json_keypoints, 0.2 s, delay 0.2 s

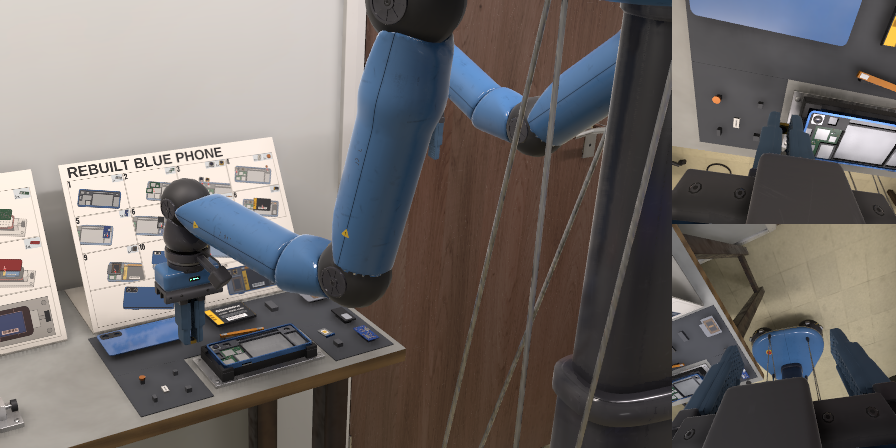R 634 -67 256, 0 0 -100, 0 -100 0, 94. L 413 415 64, 0 0 -100, 18 -98 0, 10. Base. Camera -829 669 764, 86 -35 -37, -36 -93 3
{"right": {"points": [634.3, -66.9, 375.5, 634.2, -10.0, 255.5, 634.2, -124.0, 255.6]}, "left": {"points": [412.8, 414.9, 184.1, 415.3, 400.1, 64.1, 410.0, 429.9, 64.1]}, "base": [0.0, 0.0, 0.000]}

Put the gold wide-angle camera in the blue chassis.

{"right": {"points": [634.2, -67.3, 375.5, 634.2, -10.3, 255.5, 634.2, -124.3, 255.5]}, "left": {"points": [426.3, 358.4, 176.0, 428.4, 344.2, 56.1, 423.5, 372.0, 56.0]}, "base": [0.0, -0.1, 0.000]}
